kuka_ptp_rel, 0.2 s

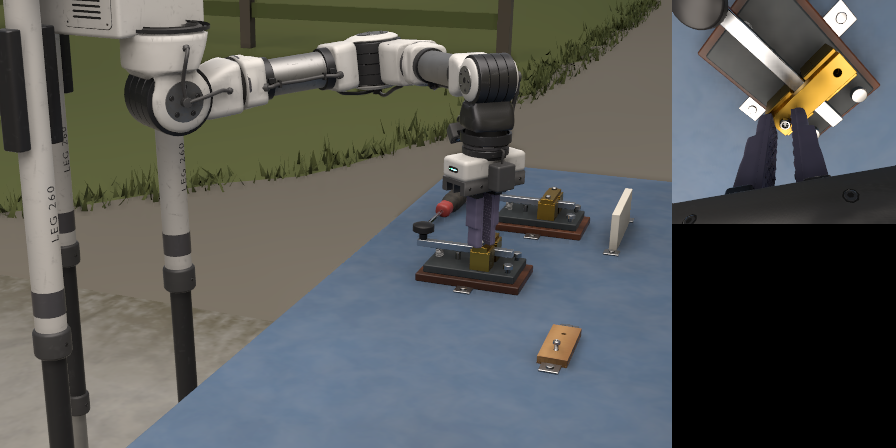R joints -64 94 85 107 85 94 163, 714 85 922, 0 1 -100, 45 89 1, 14. Torso joints 611. Base. Camera 1183 -1183 1375, -46 83 -31, 87 49 0

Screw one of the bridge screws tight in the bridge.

PTP_REL {A1 0.07, A2 -0.72, A3 -0.31, A4 0.00, A5 0.59, A6 0.57, A7 -12.09}
GRIP(22.7)
SET_torso({t1 2.0})
